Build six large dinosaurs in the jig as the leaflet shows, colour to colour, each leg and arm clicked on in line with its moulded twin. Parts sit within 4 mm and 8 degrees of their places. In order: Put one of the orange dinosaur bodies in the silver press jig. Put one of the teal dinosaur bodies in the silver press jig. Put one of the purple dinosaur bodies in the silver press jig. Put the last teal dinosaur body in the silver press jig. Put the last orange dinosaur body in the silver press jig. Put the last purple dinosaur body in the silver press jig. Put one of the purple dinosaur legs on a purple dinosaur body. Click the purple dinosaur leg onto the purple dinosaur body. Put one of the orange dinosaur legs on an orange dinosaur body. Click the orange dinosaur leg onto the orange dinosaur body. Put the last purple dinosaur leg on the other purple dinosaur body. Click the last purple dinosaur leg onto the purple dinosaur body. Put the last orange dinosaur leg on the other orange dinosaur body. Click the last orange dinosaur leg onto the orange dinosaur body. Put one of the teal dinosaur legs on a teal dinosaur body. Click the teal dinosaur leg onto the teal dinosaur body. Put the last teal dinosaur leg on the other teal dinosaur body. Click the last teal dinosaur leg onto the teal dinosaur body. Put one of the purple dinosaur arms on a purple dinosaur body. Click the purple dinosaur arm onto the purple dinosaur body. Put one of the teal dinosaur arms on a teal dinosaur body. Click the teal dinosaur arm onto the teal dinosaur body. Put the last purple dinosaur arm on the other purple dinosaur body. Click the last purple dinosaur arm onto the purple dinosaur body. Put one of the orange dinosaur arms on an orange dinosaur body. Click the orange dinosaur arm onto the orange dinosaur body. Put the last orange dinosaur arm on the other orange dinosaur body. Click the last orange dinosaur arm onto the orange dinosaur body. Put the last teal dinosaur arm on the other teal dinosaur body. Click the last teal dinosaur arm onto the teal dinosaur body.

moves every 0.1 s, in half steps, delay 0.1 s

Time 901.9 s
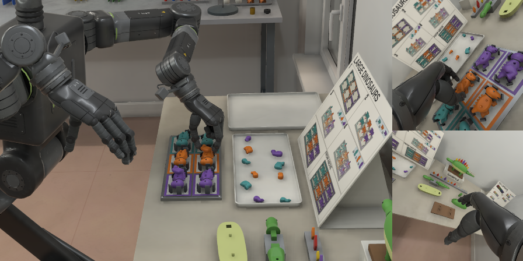C527 R451626487500600500597500475096t515488623i521606624m504606625r487607622l472604602e368622469 L499690604496600498409497542020t515477624i515429626m507456573r490459565l478460559e486631694

L497490503
L489484505l500500501
L482480508
L475484513
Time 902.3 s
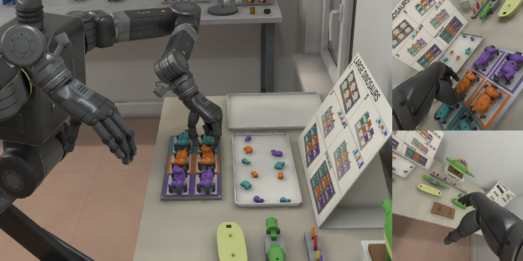C527 R452626487500600500597500475096t515488623i521606624m504606625r487607622l472604602e368622469 L497687604496600498409497542020t515477624i515429626m506456574r490459566l478461560e486630695

L475494513e497492508
L483506510
L494512505
L499520503
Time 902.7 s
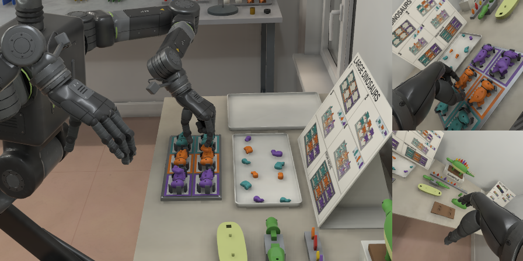C527 R451626487500600500597500475096t515488623i521606624m504606625r487607622l472604602e368622469 L494688606497600498409498542020t515477624i515429625m506456574r490459566l478461560e485630696

L499526503
L497524503
L495520504
L497506503i500497501
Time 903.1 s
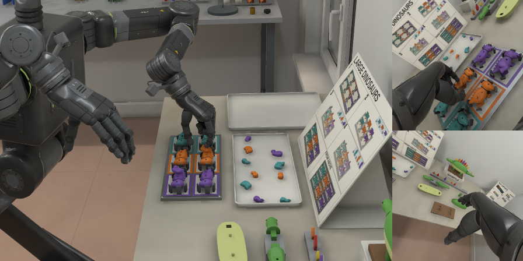C527 R451626487500600500597500475096t515488623i521606624m504606625r487607622l472604602e368622469 L494688606499600497409500542019t515477624i515431624m506456574r490459566l478461560e485631696

L497490503
L499488503i499497501
Li499499500
Li500501500
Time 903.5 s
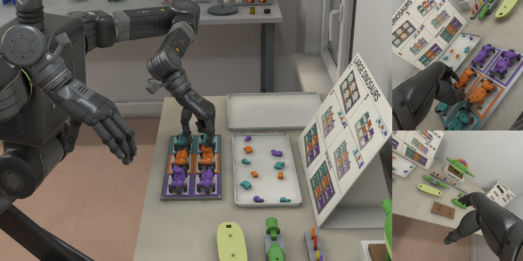C527 R452626487500600500597500475096t515488623i521606624m504606625r487607622l472604602e368622469 L494687606496600498409497542021t515477624i515428626m506456574r490459566l478461560e485630696

hold
hold
L514488502500496500500t500502500i500499500
L533480505500492500500
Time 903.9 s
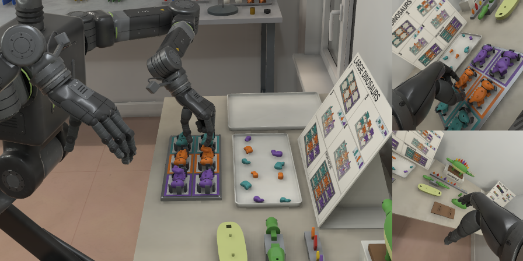C527 R451626487500600500597500475096t515488623i521606624m504606625r487607622l472604602e368622469 L494687606496600498409497542020t515477624i515429626m506456574r490459566l478461560e485630696

L565482508501484497500e502482499
L592492509501478497500
L610498510503474497500
L612500511503472497500
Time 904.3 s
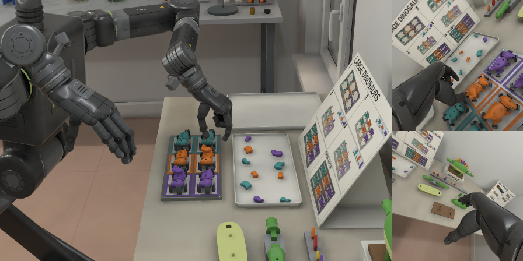C527 R451626487500600500597500475096t515488623i521606624m504606625r487607622l472604602e368622469 L511684607498600499404498528022t515479624i515428626m506456574r490459566l478461560e486627695

L613502512503472497500e513498475
L613506512500474496500e513500470
L605522509500480496500e513508470
L596538509501486497500
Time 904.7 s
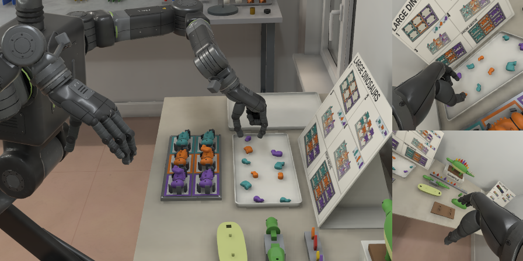C527 R452626487500600500597500475096t515488623i521606624m504606625r487607622l472604602e368622469 L534686609500600500401500511022t515479624i515428626m506456574r490459566l478461560e489628689

L579542510502490499500
L558534507499494498500
L530522504499496498500
L510512502
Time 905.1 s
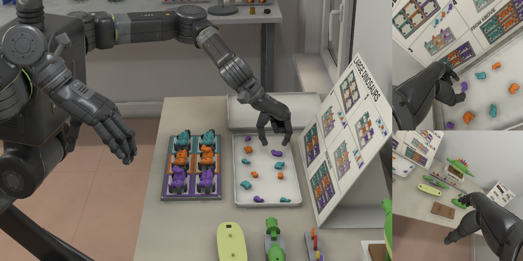C527 R452626487500600500597500475096t515488623i521606624m504606625r487607622l472604602e368622469 L547693610499600500400499506022t515479624i515428626m506456574r490459566l478461560e490632684

hold
hold
L499498503
hold
hold
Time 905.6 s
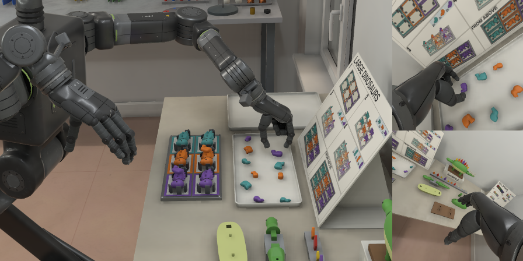C527 R452626487500600500597500475096t515488623i521606624m504606625r487607622l472604602e368622469 L547694610500600500400500505022t515479624i515428626m506456574r490459566l478461560e490632684

L498512501
L498524501500502500500
L498530501
L500522500
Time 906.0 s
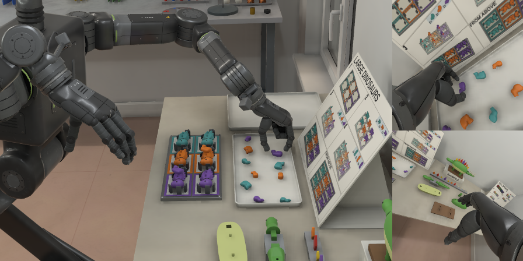C527 R452626487500600500597500475096t515488623i521606624m504606625r487607622l472604602e368622469 L547698610500600500400500506022t515479624i515428626m506456574r490459566l478461560e490634683

hold
hold
hold
L499500503t500495500i500505500
hold
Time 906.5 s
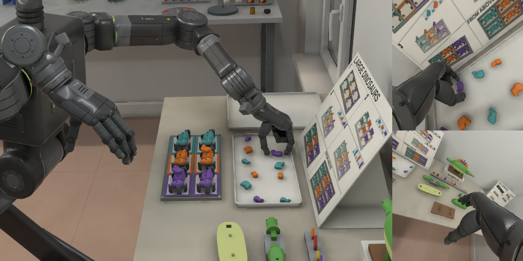C527 R452626487500600500597500475096t515488623i521606624m504606625r487607622l472604602e368622469 L547699610500600500400500506021t515478624i515428626m506456574r490459566l478461560e490635683

Lt500495500i500506500
Lt500496500i500506500
Lt500496500i500506500
Lt499496500i500507499
